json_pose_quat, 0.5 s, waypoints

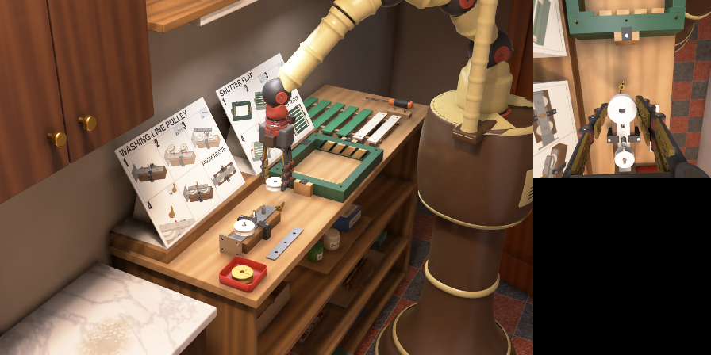R 365 600 121, 0 -1 -100, -98 -22 0, 55. Base. Camera -840 1986 1148, 58 -65 -49, -74 -67 1
{"arm": {"position": [0.365, 0.600, 0.121], "rotation": [0.003, 0.781, -0.625, 0.001], "gripper": 0.055}, "base": [0.000, 0.000, 0.000]}

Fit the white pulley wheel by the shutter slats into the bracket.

{"arm": {"position": [0.349, 0.671, 0.109], "rotation": [-0.001, 0.781, -0.625, -0.001], "gripper": 0.036}}
